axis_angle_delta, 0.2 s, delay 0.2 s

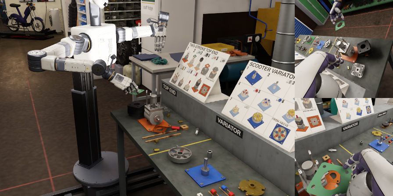R 525 -287 254, 5 58 -82, 100 -2 4, 42, tips 16 8 125, 16 85 126, 6 45 63, -10 42 56, -22 42 51. L 406 220 393, 0 0 -100, -31 95 0, 96, tips 15 12 123, 21 -106 124, 4 -106 125, -13 -107 122, -28 -104 102. Base. Camera 1370 -1501 787, -49 79 -36, 85 52 -1

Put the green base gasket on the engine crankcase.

right position: 1.7 7.4 0.4; rotation: 0.03 0.07 -1.00 20.7; gripper: 2.7; thumb: 0.2 3.4 -0.6; index: 0.3 -3.3 -0.6; middle: 0.0 0.0 0.0; ring: 0.0 0.0 0.0; little: 0.0 0.0 0.0
left position: 0.1 0.0 0.0
base: 0.0 0.0 0.0
